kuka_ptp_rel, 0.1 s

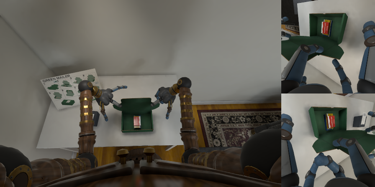R joints -17 -2 22 99 33 -100 -38, 524 -138 214, -2 53 -85, 80 52 31, 94, tips 0 -139 163, 35 0 179, 0 -25 113, -35 0 179. L joints 4 0 3 98 32 -102 -40, 530 145 215, -3 -53 -85, -78 54 -31, 195, tips 0 137 164, 35 0 179, 0 -138 162, -35 0 179. Torso joints 714. Base. Camera 108 -4 1139, 47 -3 -88, -6 -100 0

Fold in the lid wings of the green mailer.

R: PTP_REL {A1 -0.09, A2 -2.10, A3 -0.87, A4 1.52, A5 0.34, A6 4.17, A7 4.75}
R: GRIP(93.3)
L: PTP_REL {A1 0.07, A2 -2.05, A3 -0.24, A4 1.76, A5 0.05, A6 3.71, A7 4.15}
